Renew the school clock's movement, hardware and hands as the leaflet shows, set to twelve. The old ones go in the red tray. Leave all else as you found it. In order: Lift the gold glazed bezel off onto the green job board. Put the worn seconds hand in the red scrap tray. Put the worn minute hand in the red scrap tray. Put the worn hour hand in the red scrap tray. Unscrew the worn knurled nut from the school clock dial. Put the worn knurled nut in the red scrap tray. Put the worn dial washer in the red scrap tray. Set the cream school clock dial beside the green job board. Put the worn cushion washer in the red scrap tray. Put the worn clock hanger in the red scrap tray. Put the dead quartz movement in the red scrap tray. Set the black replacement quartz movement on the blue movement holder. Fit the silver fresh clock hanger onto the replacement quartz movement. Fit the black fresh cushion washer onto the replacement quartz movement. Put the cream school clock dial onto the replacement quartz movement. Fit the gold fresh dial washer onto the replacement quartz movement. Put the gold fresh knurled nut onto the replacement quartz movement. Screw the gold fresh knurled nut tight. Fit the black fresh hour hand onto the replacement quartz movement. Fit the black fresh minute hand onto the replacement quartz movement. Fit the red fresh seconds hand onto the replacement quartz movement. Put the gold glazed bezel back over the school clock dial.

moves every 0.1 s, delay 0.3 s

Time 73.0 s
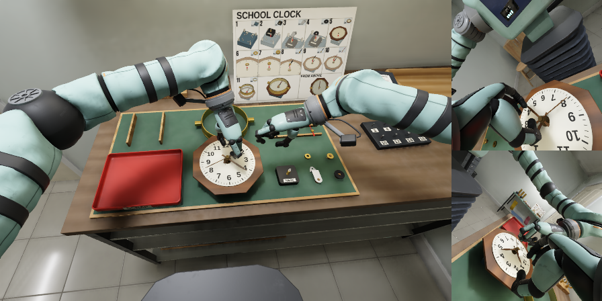C555 R528596323474596499404474499015t514520590i514559592m505537563e619555281 L503601322500600499442501581013t514479591i515442592m506464563e434554300 E495546

Rt521550473i506540487m499584513
Rt499544472i507520490m500571486
Rt490529480i506508493
Rt492513491i504502498m501511490
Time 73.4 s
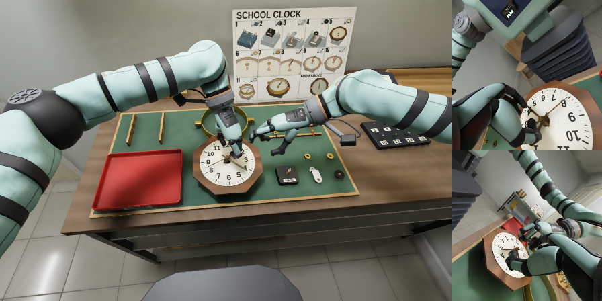C555 R528596323474596499404474499022t549543590i515597596m503557600e619555281 L503601322500600499442501581013t514479591i515442592m506464563e434554300 E495546

Rt496500503i502494505m500483511
Rt493490512i502487510m500434515
Rt487485515i503484511m501410484
Rt481484513i502486508m501430454
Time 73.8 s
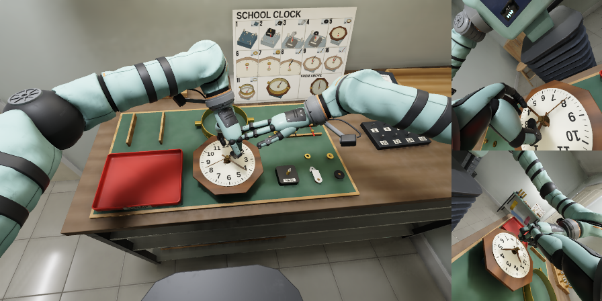C555 R528596323474596499404474499025t552585562i521618585m503627588e619555281 L503601322500600499442501581013t514479591i515442592m506464563e434554300 E495546

Rt484488508i501492504m501469452
Rt490495502
Rt496497500i500499500
Rt499498500i500499500m500500497
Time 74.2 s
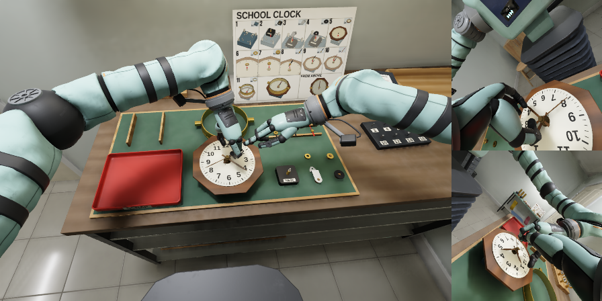C555 R528596323474596499404474499000t541575575i524600599m504547592e619555281 L503601322500600499442501581013t514479591i515442592m506464563e434554300 E495546

R498502499t500498500i500501499
R497508500
R494517502 L499502498
R492525504i501503498 L500509498
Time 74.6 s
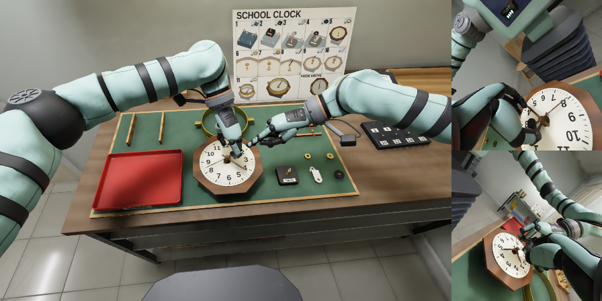C555 R528596323474596499404474499000t528567579i524590604m504533554e619555281 L503601322500600499442501581013t514479591i515442592m506464563e434554300 E495546

R491527504501500499500 L500513498
R491525503 L500513498
R493520501e493511505 L499511498
R495513499 L499509499
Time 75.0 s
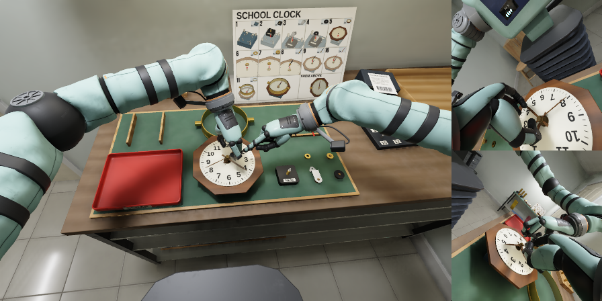C555 R526603324474596499404474499000t528566579i523589604m505533554e616560283 L503603322500600499442501581013t514479591i515442592m506464563e434555300 E495546

R497509499 L499506499
R499507499
R499505499
Ri500502498 Lt500497500i500503500
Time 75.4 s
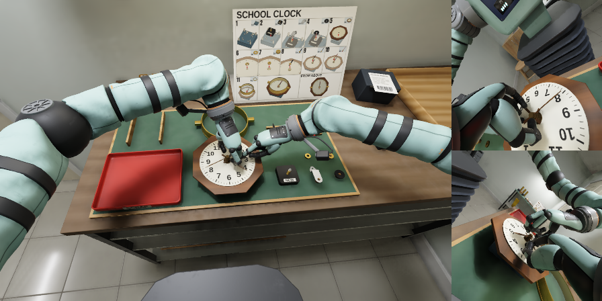C555 R523613325474597500403474499000t528566579i524589604m505533554e614565285 L503608321500600499442501581013t514479591i515442592m506464563e434559299 E495546

Ri500501498 Lt500495500i500505500
Ri500501498 Li500505500
Ri500501498 Li500505500
Ri500500497 Li500505500
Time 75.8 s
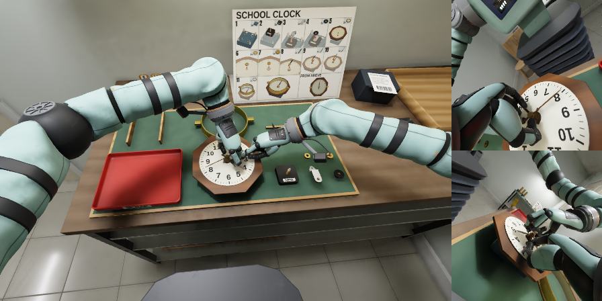C555 R522614326473596500404473499000t528566579i524592603m505533554e613567285 L503609322500600499442501581013t514478591i514443592m506464563e434559300 E495546

Ri500500497 Lt500499500i500505500
Lt500498500i501505500
Ri500500497 Lt500497500i501505500
Ri500499499 Lt500497500i501505500
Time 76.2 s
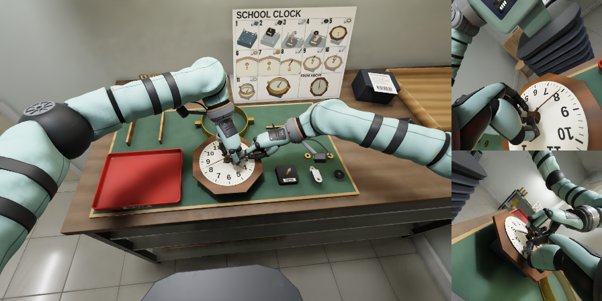C555 R522615326473596500404473499000t528566579i524595602m505533554e613567285 L503609322500600499442501581005t514474591i515449592m506464563e434559299 E495546

Ri500498500 Lt500501499i500501499
Lt501498498i501504497m500500499
Ri500497502 Lt501497498m500500498
Lt501496498i501504498m500500497
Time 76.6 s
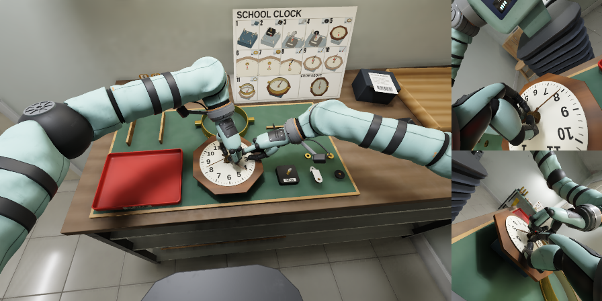C555 R522615326474597500403474499000t528566579i525596597m505533554e613567285 L504609321500600499442501581001t514472591i516453593m506464563e434559299 E495546

Ri500497503 Lt500496499i500505498m500500497
Ri499496503 Lt500495498m500500497
Li501506497m500500497
Lt501493497i502507496
Ri500496502 Lm500500497
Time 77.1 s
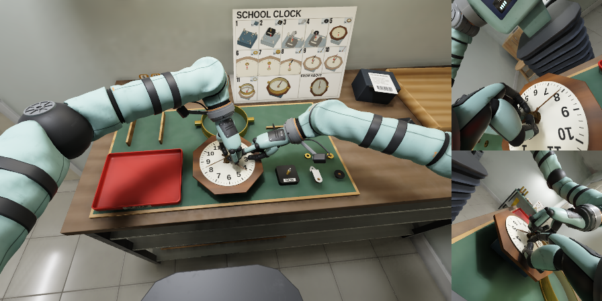C555 R522615326474597500403474499000t528566579i525595599m505533554e613567285 L503609321500600499442501581000t515472590i516454592m506464559e434559299 E495546

Ri500495503 Lt501492497i501508496
Lt501491496i500509495m500500498
hold
Ri499494503 Lm500499498
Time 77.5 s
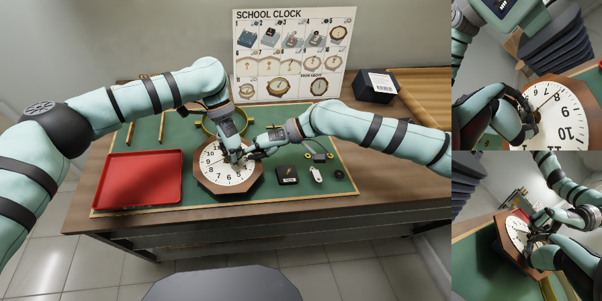C555 R522615326474597500403474499000t528566579i525595600m505533554e613567285 L503609321500600499442501581000t515472590i518454592m506463556e434559299 E495546

Ri499493503
hold
Ri499493503 L499498499
Ri499493503
hold
Ri499492503 L499497499
hold
Ri499492502
R500502499 L499498499
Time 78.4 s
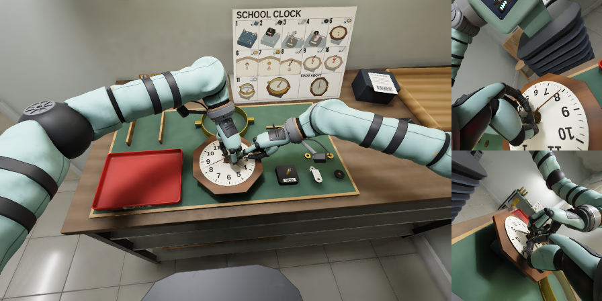C555 R522615326473596500404473499000t528566579i524594602m505533554e613567285 L504609322500600499442501581001t515471591i518454592m506462553e434559299 E495546

R500502499 L499497499
L499497499
L499495499
Ri499492503 L499492499
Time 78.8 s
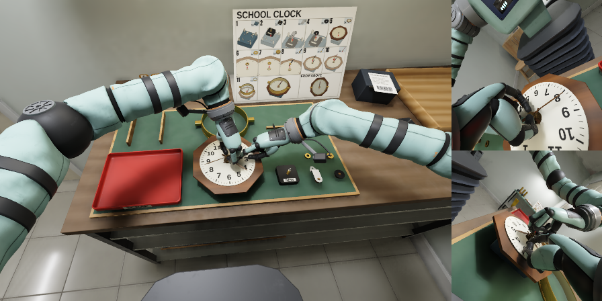C555 R523615326473596500404473499000t528566579i524593602m505533554e613567285 L504608322500600499442501581000t514471590i518454593m506462553e435559300 E495546

L499490499
Ri499491503 L499490499
L499491499t503491496i500510494m500500499
hold
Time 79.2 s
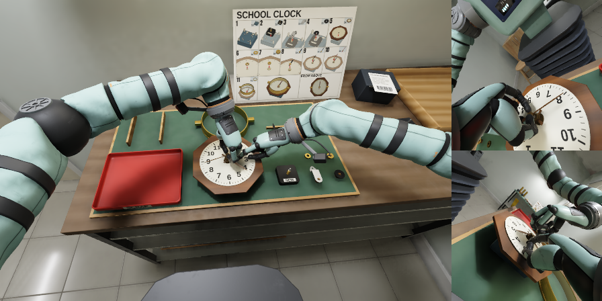C555 R523615326473596500404473499000t528566579i524594601m505533554e613567285 L504606321500600499442501581000t514471590i518454593m506462553e434558300 E495546

Ri499491503
hold
hold
Ri499490503 L492500500500496500500t500492497i502508495
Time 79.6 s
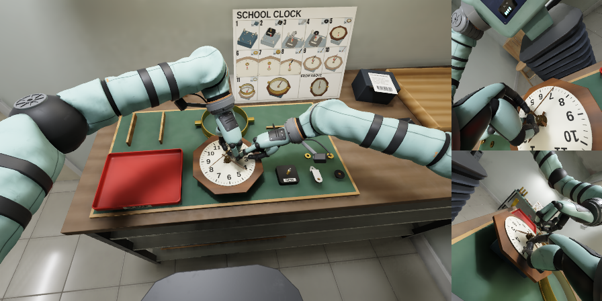C555 R523615326473596500404473499000t528566579i524593602m505533554e613567285 L503603322500600499442501581001t516472591i515454593m506462552e434556300 E495546

L483500501500492500500t500493497i502507495
L472500503500487499500t499494497
L464502505500482499500e458500490
Ri499490503 L458502505500478500500
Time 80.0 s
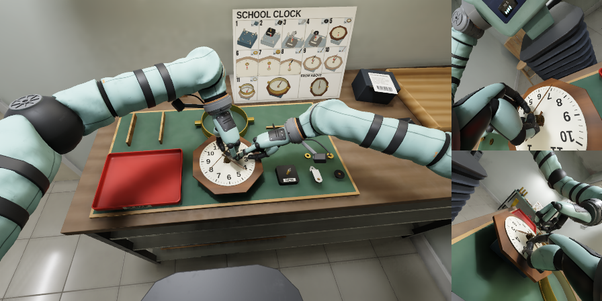C555 R522615326473596500404473499000t528566579i524593602m505533554e613567285 L501604322500600499438501579001t517472591i517454593m506462552e432556300 E495546

L455503505500477500500i499505497
Ri499490503 L455507506500477500500t500495498
L456512506500478500500
L459519505499481500500
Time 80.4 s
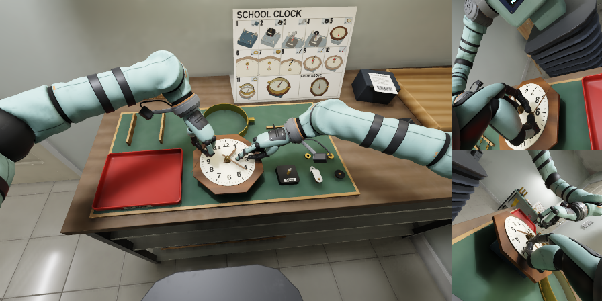C555 R523615326473596500404473499000t528566579i524593602m505533554e613567285 L488605324501600500421501561000t516472591i518455592m506462552e414556295 E495546

L463524504499485500500
L469524504500488500500
L475521503500490501500i501504497
L484518502500493501500
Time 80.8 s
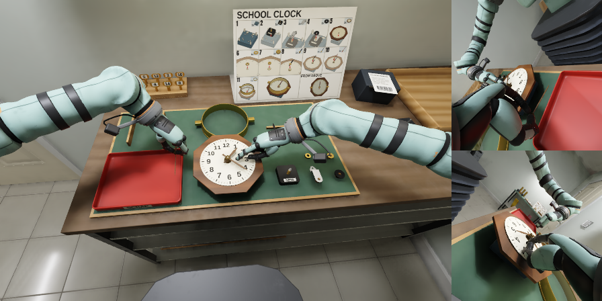C555 R523614326473596500404473499000t528566579i524592602m505533554e614567285 L466612327501600500404501529001t516472591i516455592m506462552e397559285 E495546

L492515501500496500500
L497513500
L499511499t500496498i500503499
L500506499501500500500t500499499i500501499
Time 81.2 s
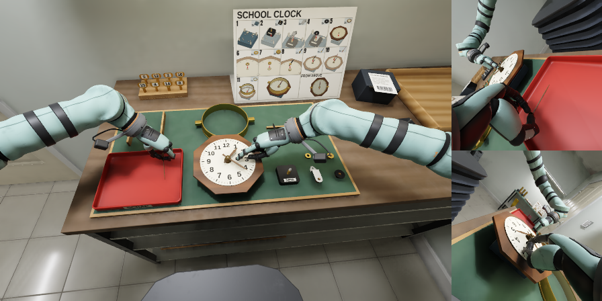C555 R523614326473596500404473499000t528566579i524592602m505533554e614567285 L457622328501600499401501516001t516472591i517455591m506462552e391564279 E495546

Lt500501500i500499500
Lt500502501i500499500
Lt500503501i500498500
Lt500503500i500497500
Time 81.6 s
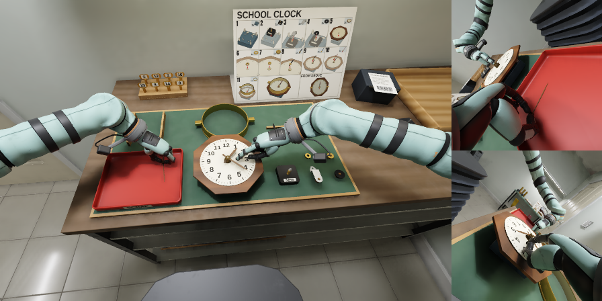C555 R523615326473596500404473499000t528566579i524592602m505533554e614567285 L456626328501600500401501516001t515472591i516455592m506462552e391566278 E495546

L501499499t500506500i500492500m500500502
Lt499506500i499491500m500501505
Lt499503499i498493500m500502506
Li498496500m500501506
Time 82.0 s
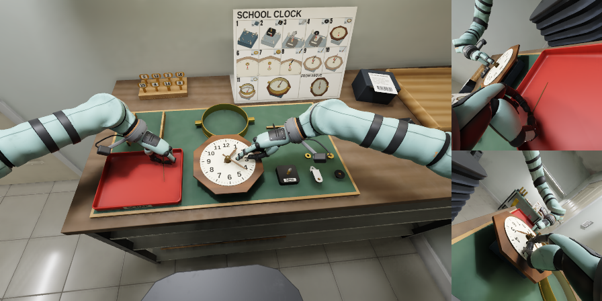C555 R523614326473596500404473499000t528566579i524592602m505533554e614567285 L456626328501600500401501516005t515475591i516452591m506462552e391567278 E495546

L500497499i499497500m500500505
L501491499e500492502
L502482499500498500500
L508472499500492500500m500500501
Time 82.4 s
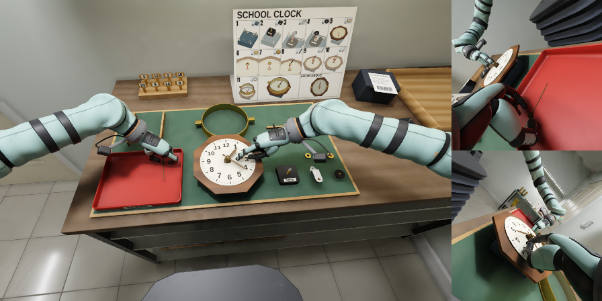C555 R523614326473596500404473499000t528566579i524592602m505533554e614567285 L456626328501600500401501516013t515479590i515444591m506464559e391567278 E495546

L516465498500487500500
L523461496500483500500
L530462495500480500500
L538472495500476500500
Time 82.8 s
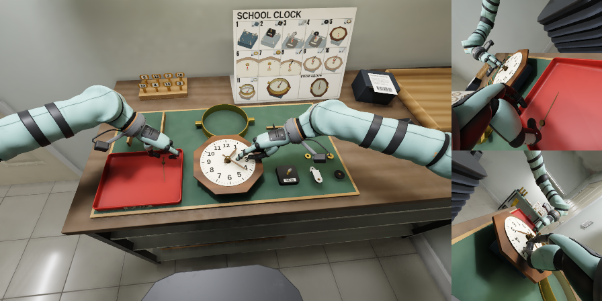C555 R523615326473596500404473499000t528566579i524592602m505533554e614567285 L459617328501600500400501507013t514479590i515442592m506464562e390562278 E495546

L545483494500473500500
L549490493500472499500
Ri500491503 L550495492500473499500
L548497492500475499500
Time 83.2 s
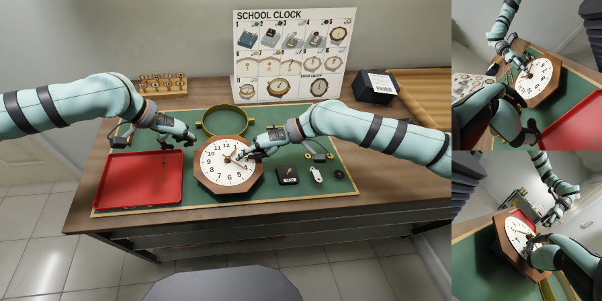C555 R523615326473596500404473499000t528566579i524592602m505533554e614567285 L474604326500600501403500474013t514479590i515442592m506464562e390551280 E495546

L544498493501477499500
L533500495501483499500
L520502497501489500500
L509501498
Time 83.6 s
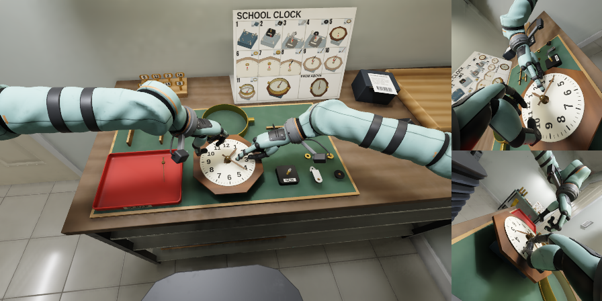C555 R523615326473596500404473499000t528566579i525592602m505533554e613567285 L495602323501600500421500439013t514479590i515442592m506464562e403546290 E495546

Ri499490503
hold
hold
hold
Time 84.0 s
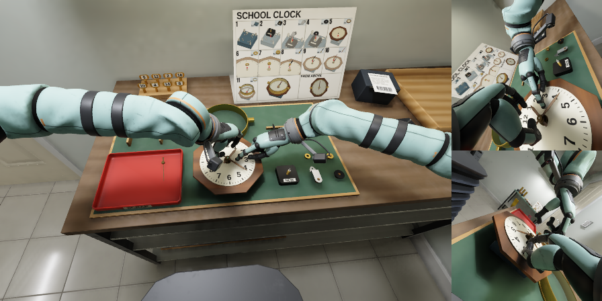C555 R522615326473596500404473499000t528566579i525593602m505533554e613567285 L503602322500600501430501429013t514479590i515442592m506464562e413547295 E495546

L500505500
L501511501
Ri498490503 L500512501
L500511500
L500509499
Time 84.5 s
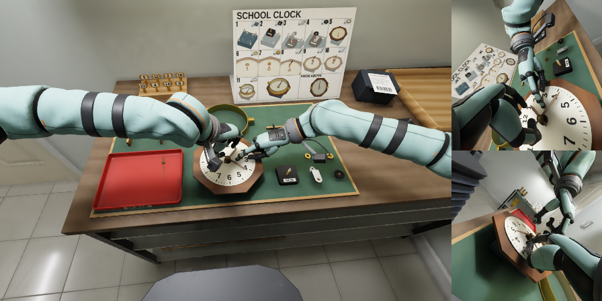C555 R523615326473596500404473499000t528566579i525592602m505533554e613567285 L503604322501600501430501429013t514479590i515442592m506464562e413548295 E495546

L500507499
L499504499
hold
hold
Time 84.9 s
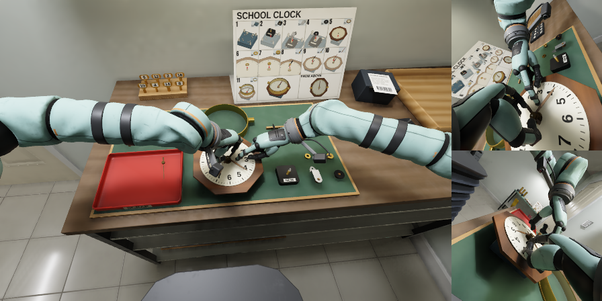C555 R523615326473596500404473499000t528566579i524592602m505533554e613567285 L503609323501600501430501429013t514479590i515442592m506464562e413552295 E495546

Lt500497500i500503500
Ri499490502 Lt500495500i500505500
Li500505500
Li500505500
Li500505500
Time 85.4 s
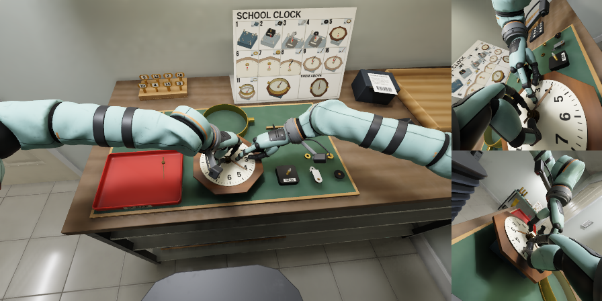C555 R523615326473596500404473499000t528566579i524592602m505533554e613567285 L503610323501600501430501429013t514478590i515442592m506464562e413553295 E495546

Ri499489503 Lt500499500i501505500
Lt500498500i501505500
Lt500497500i500505500
Li499500500
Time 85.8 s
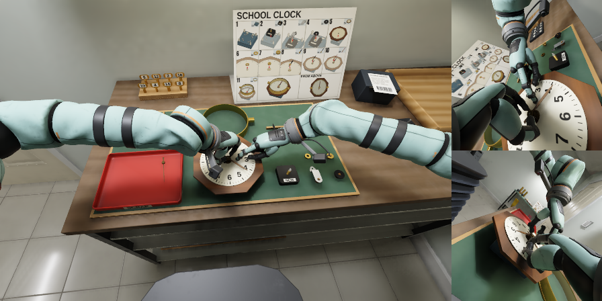C555 R522615326473596500404473499000t528566579i524592601m505533554e613567285 L503610323501600501430501429005t515474590i515449592m506464562e413553295 E495546

Ri499489504 L500499499t500499499i500503498
Lt501498498i501504497m500500498
Lt501497498i501505497
Ri500490503 Li501505498m500500498
Lm500500498
Ri499491503
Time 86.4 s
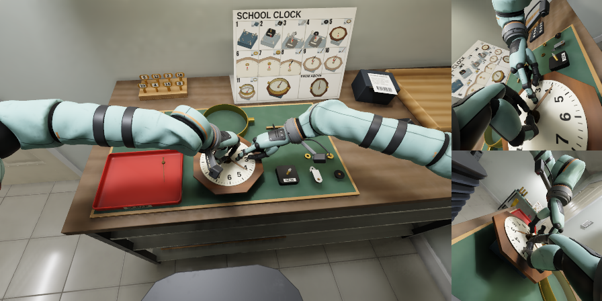C555 R522615326473596500404473499000t528566579i524592602m505533554e613567285 L503610323501600501430501429002t514473590i515452591m506464561e413553295 E495546

Lm500499498
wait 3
L500499499500499500500
L500498499
hold
hold
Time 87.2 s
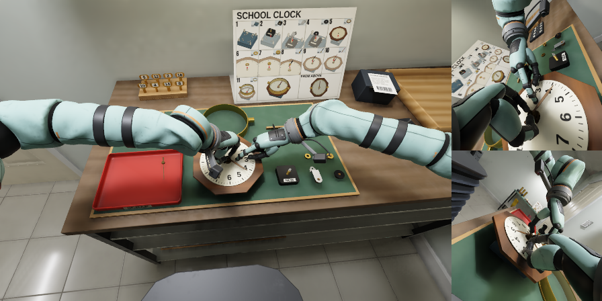C555 R523615326473596500404473499000t528566579i524592602m505533554e613567285 L503610323501600501430501429003t514473590i516453592m506463558e413553295 E495546

L500497499t501495498
Ri499491502 Lt501494498i501506497m500500499
Lt501493498m500500498
L499497499t501493497i501507496
Lt501492497i502508496m500500498
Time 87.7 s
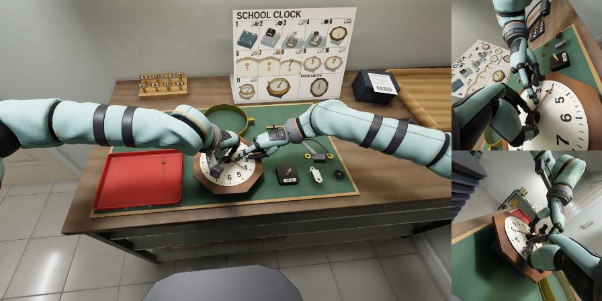C555 R523615326473596500404473499000t528566579i524592602m505533554e613567285 L503610323500600501430501428002t515473590i516453592m506463558e414553295 E495546

Ri499491503 L499497499t501491496i502509495
L499496499
L500493499t501491495i501510494m500500498
L500489499
L500489498
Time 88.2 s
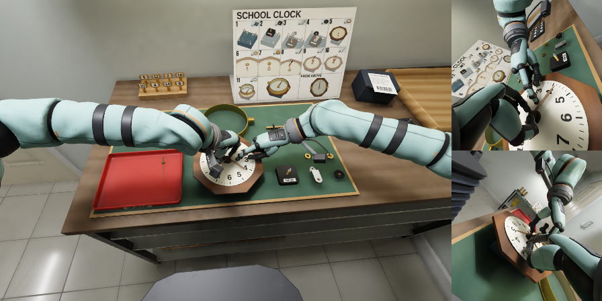C555 R522615326473596500404473499000t528566579i524592602m505533554e613567285 L503609323500600501430501428002t515472591i517453593m506463555e413553295 E495546

L500490499
hold
L499497500t500490495i498510494m500499499
hold
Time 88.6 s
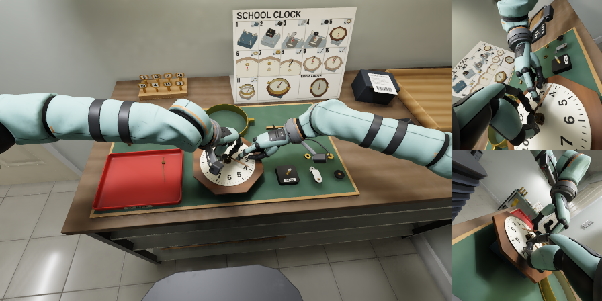C555 R523615326473596500404473499000t528566579i524592602m505533554e613567285 L503606323501600501430501428002t516472591i519453593m506463553e413550295 E495546

hold
L493499499500504500500
L485500500500508500500t500491496i499509495
L475500502500513500500t500492496
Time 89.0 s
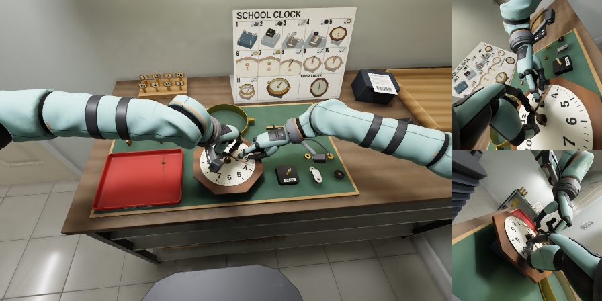C555 R522615326473596500404473499000t528566579i524592602m505533554e613567285 L503605323500600501430501428002t516472591i519453593m506462553e413549295 E495546

L467500503500517500500i499508495
L461500503499520500500t500493497
L457501503499522500500
L457502503500523500500i500507496
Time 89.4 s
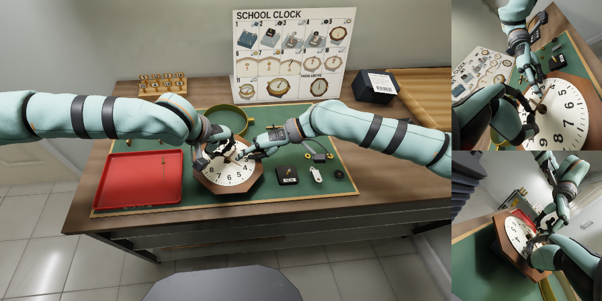C555 R522615326473596500404473499000t528566579i524592602m505533554e613567285 L498605323500600501424501435002t516472591i518454593m506462552e406549292 E495546

L457504504500523500500
Ri499491503 L458508504499521500500
L459513503499519500500
L461519503499517501500
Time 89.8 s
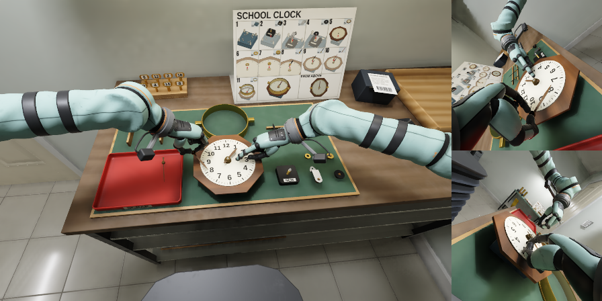C555 R523615326473596500404473499000t528566579i524592602m505533554e613567285 L478606325501600501406501465002t515472591i516454593m506462552e393547283 E495546

L464522503500516501500i501504498
L470521502500513500500t500497499
L476518501500510500500
L485516500500507501500t500496499
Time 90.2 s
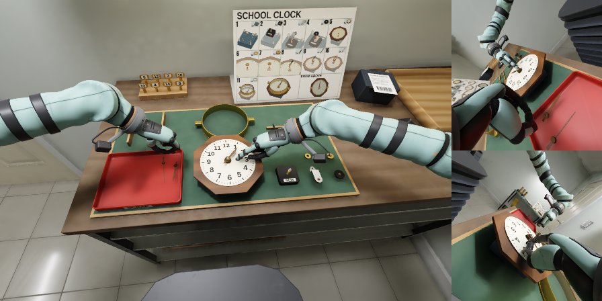C555 R523615326473596500404473499000t528566579i524592602m505533554e614567285 L460612327501600500400501494000t515468589i516458590m506462552e387554277 E495546

L493514500i500503498
L498509500500501501500i500504498
Lt500499500i500502500m500501501
Lm500501502
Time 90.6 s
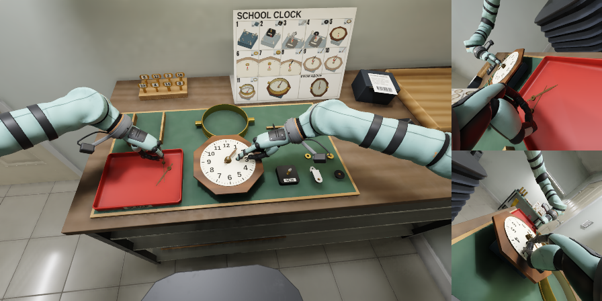C555 R523615326473596500404473499000t528566579i524592602m505533554e614567285 L450621327502600500401502510000t515467590i517459591m506462552e386560274 E495546

Lt500499499i500501499m500501503
R500499499500500500500 Lt500498499m500500503
hold
Ri499493502 Lm500500502
